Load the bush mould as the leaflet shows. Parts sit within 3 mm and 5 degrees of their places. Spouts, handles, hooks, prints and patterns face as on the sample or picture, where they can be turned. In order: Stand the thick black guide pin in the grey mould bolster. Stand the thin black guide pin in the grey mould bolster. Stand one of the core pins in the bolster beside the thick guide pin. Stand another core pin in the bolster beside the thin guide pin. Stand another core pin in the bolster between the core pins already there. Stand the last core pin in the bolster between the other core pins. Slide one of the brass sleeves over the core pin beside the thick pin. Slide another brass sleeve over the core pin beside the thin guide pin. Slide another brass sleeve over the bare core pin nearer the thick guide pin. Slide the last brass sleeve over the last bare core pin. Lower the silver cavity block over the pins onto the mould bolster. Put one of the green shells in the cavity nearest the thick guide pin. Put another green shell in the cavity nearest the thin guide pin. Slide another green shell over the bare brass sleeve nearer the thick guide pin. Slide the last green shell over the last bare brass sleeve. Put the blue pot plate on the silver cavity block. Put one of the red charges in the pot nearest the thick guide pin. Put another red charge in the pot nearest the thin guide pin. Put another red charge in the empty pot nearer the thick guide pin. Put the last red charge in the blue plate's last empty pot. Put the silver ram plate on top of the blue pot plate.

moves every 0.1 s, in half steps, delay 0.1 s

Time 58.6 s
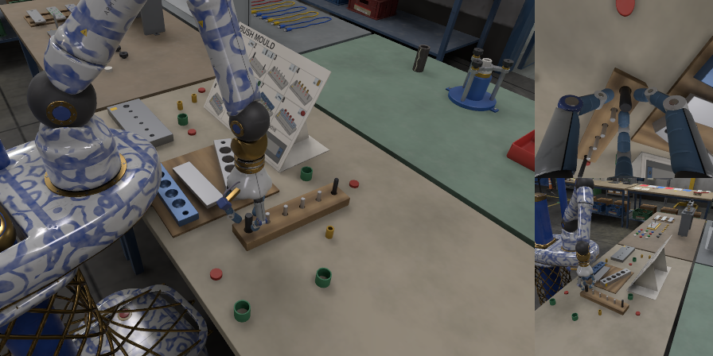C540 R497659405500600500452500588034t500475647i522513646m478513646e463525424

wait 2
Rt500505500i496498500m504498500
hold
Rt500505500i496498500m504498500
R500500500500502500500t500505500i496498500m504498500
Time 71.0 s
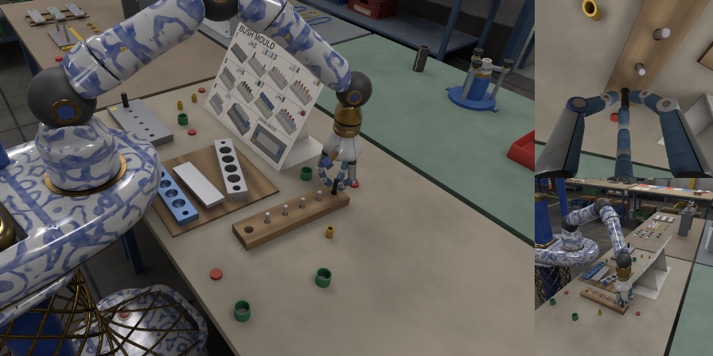C540 R550659437500600500453500588018t500483647i515509647m484509647e482552441

Rt500505500i495497500m505497500
Rt500505500i494497499m506497499
Rt500503500i499499499m501500499
Rt500506497i491495495m509495495
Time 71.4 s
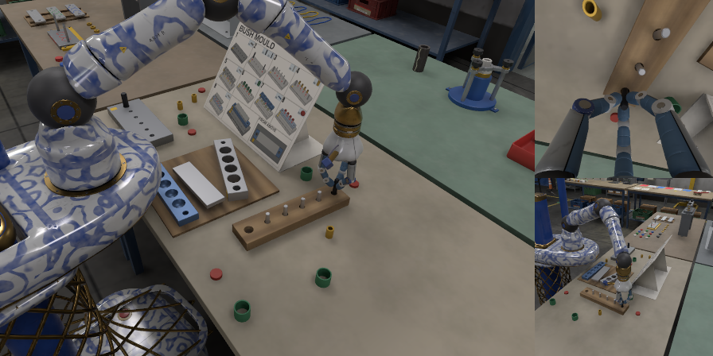C540 R550659437500600500453500588009t500488647i511506648m488506648e482552441

Rt500511493i483490489m517491489
Rt500515490i477487484m522487485
Ri478488485m521488486
R500492500t500514492
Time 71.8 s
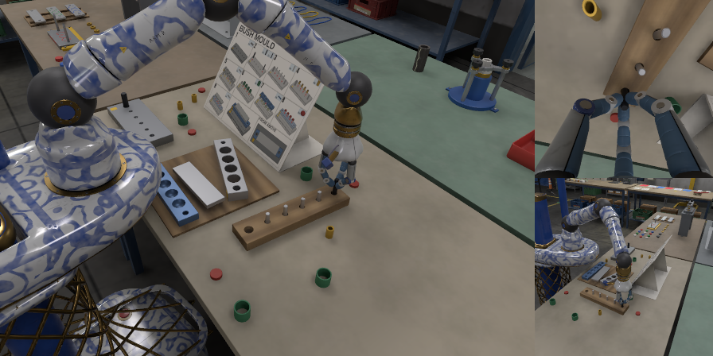C540 R550660437500600500453500588006t500490646i510505647m489506647e482552441

R500478500
R496464500
R492450503
R477454511e470464512
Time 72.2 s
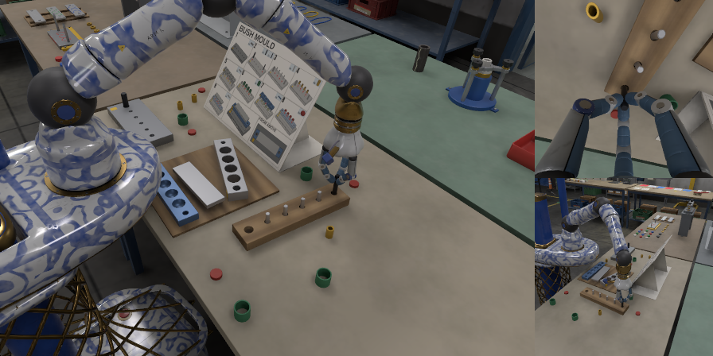C540 R550655437500600500453500588006t500490646i510505647m490505646e480549441

R451474523
R431488533500500500500
R415496539
R406500543
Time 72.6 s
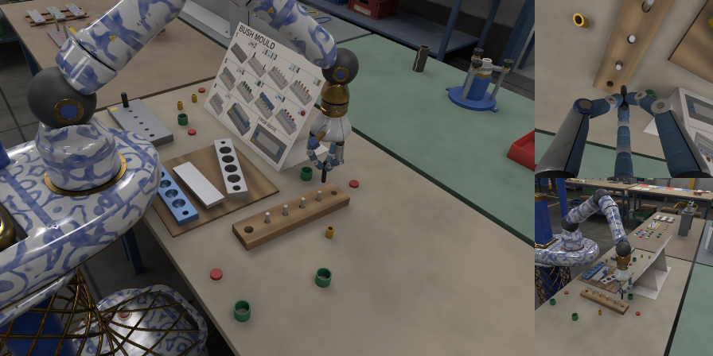C540 R540649442501600500453500588006t500490646i510505647m490505646e472540444

R404500547
R405500545e439464522
R403500544e439468522
R403500544e442470514
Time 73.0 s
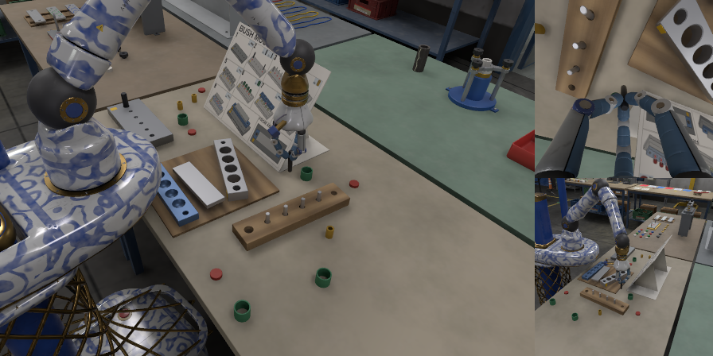C540 R519649452501600500453500588006t500490646i510505647m490505646e458530449

R404500543e442472510
R403502544e442476510
R404502547e443478508
R404500547e444480506
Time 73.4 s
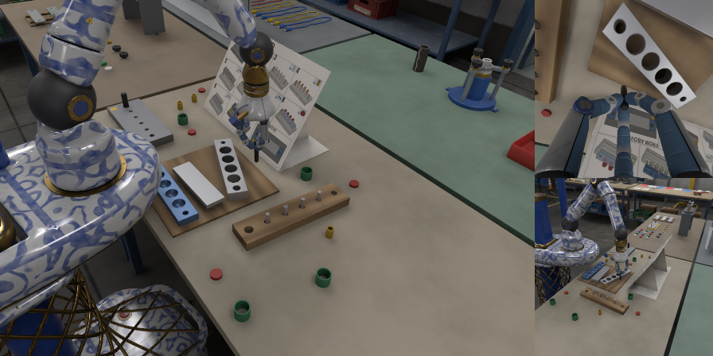C540 R497649461501600500453501588006t500490646i510505647m490505646e445524451

R403500544i478490485m521489486e445482504
R403500544e445484504
R405500545e446488505
R403500544e447490503
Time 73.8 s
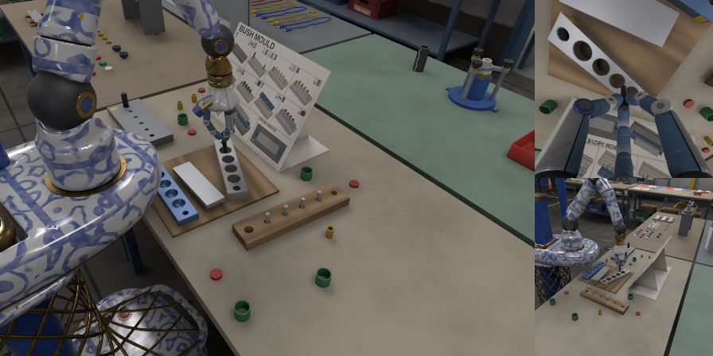C540 R476649472501600500453501588006t500490646i510505647m490505646e432520452

R403500544e447492503
R403500544e447494503
R403500544e447498503
R403500544e447500503
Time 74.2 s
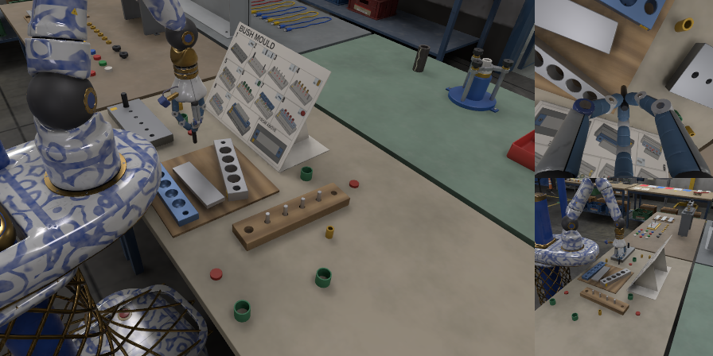C540 R454649482501600499453501588006t500490646i510505647m490505646e419518454

R403500544e449502504
R411500542e454504504
R423502536e460506505
R440506527e472508508
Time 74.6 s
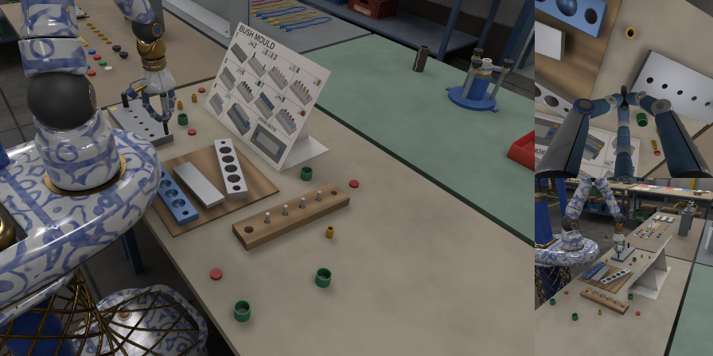C540 R433650491502600499453501588006t500490646i510505647m490505646e407519455

R463512518e485510513
R482514509e495508511
Re500504504
hold
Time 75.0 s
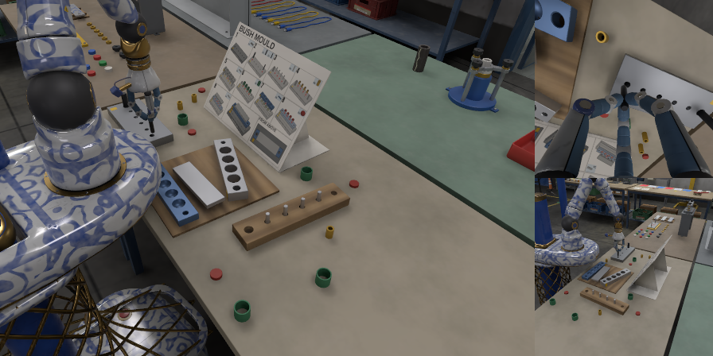C540 R424652496502600499453501588006t500490646i510505647m490505646e403521457

R500498500502500501500
hold
hold
R497510501501500503500t500517490i474487481m525487482
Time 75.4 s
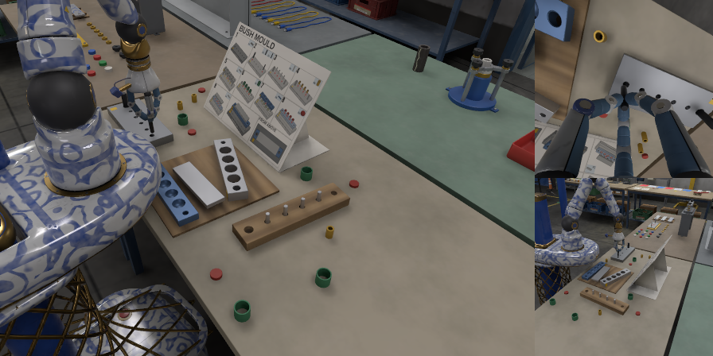C540 R424652496501600500453500588006t500490646i510505647m490505646e403520457

R496518503502500505500t500518489i473487480m526487481
R499522502m527486481
R500524500i472487479
R500526500
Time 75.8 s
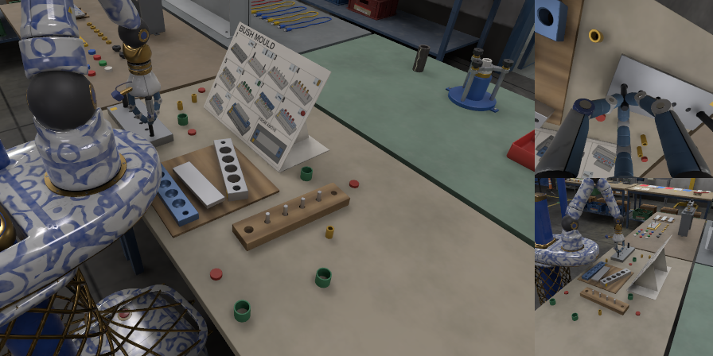C540 R423656496499600501453499588005t500490645i510505647m490506646e405522460

R501528498
R500532500
R500530500
R499522497
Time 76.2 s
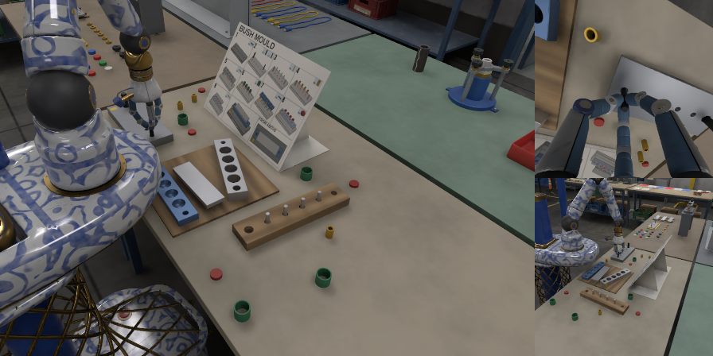C540 R423660496499600501453498588005t500491645i509506646m490506646e406524463

Rt500518489i475485481m526486480
hold
hold
R500506500t500509495i486492492m515492492
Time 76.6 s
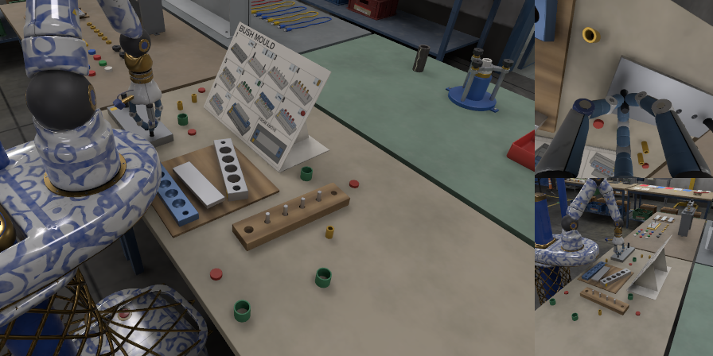C540 R423661496499600502453498588005t500491645i509506646m489505646e407525464

R500498500t500500501i499500500m500500501
R500498500t500499500i500501500
R500496500t500499500i501501500m499501500
R500484500t500499499i501501499m499501499
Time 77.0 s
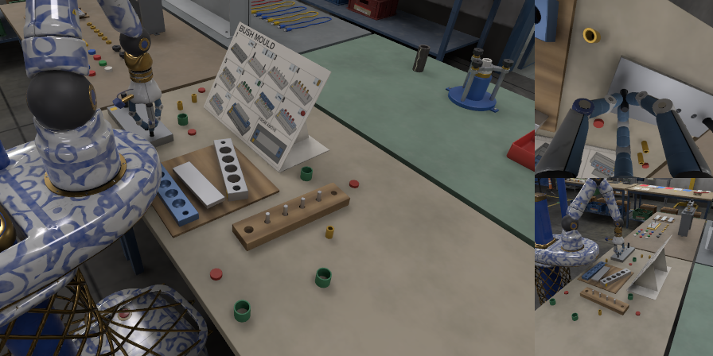C540 R423660496499600501453498588009t500489646i511507647m487506647e406524463

R503470499t500498499i501501499m499501499
R507456495t500491500i507504500m494504500
R517452488e495474460
R541468475t500494501m496503500e510480469
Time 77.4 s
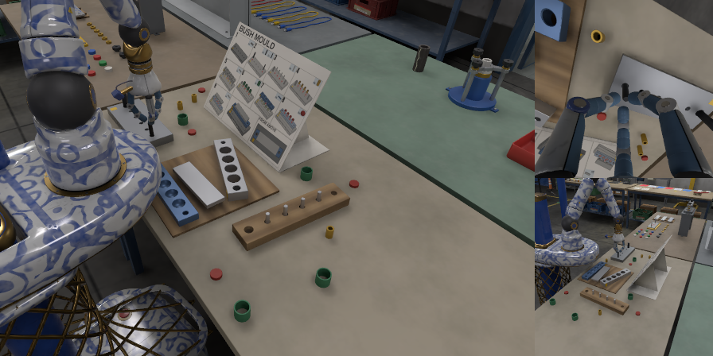C540 R424654496499600501453498588015t500485645i513508646m486507646e406521458

R563486461t500498501e531486482
R579496447t500499501i501500500e545490486
R586500437
R588502432
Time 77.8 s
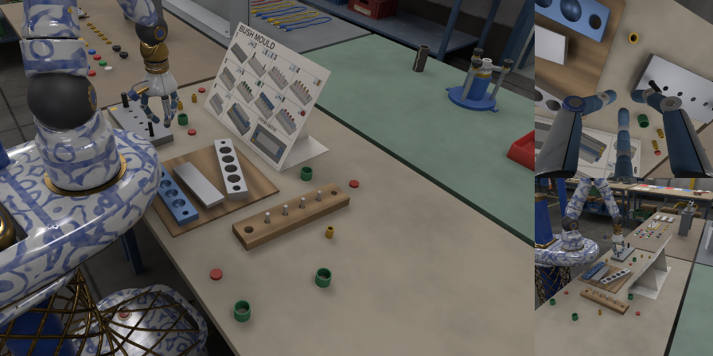C540 R436649487498600501453498588026t500479646i518511647m482510646e412517453

R585502430
R584502427497500496500
R583502425
R582502426
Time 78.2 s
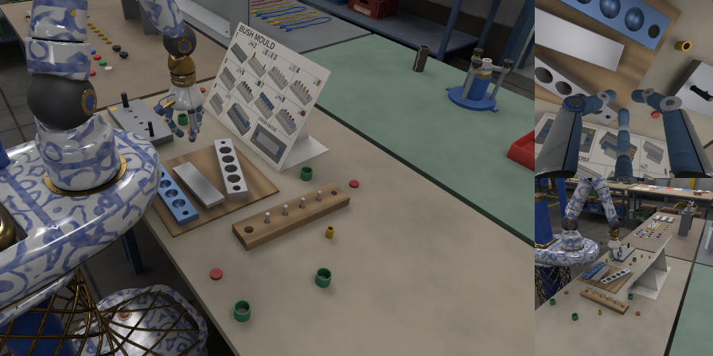C540 R455650472498600501453498588026t500479647i518511646m482510646e424516448

R581502424e545504486
R579500423
R578500422
R577502419
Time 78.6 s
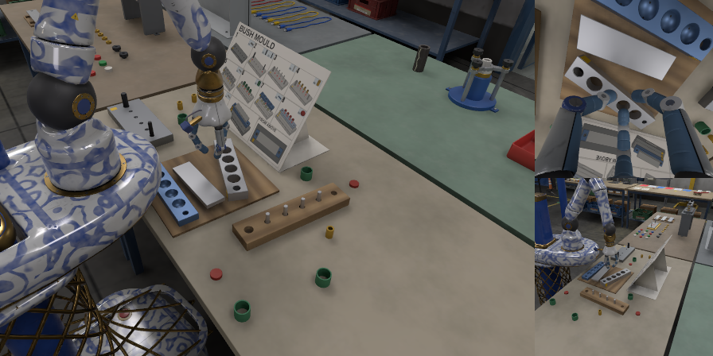C540 R475650453498600501453498588026t500479647i518511646m482510646e435516444

R575502418
R573500417497500496500
R571500417e546514482
R566500414
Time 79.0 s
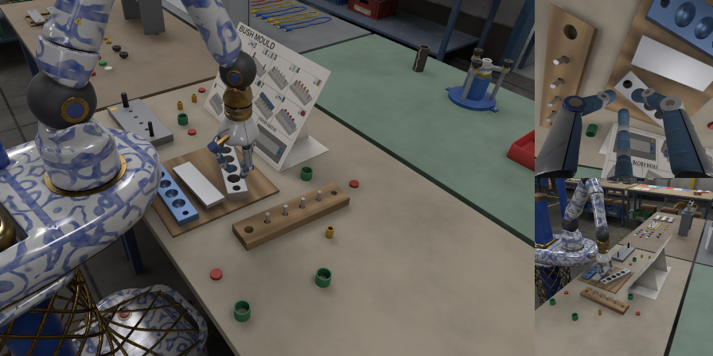C540 R492650434499600501453499588026t500479647i518511646m482510646e447518438

R562500412
R554502420
R542504431498500499500
R530510452
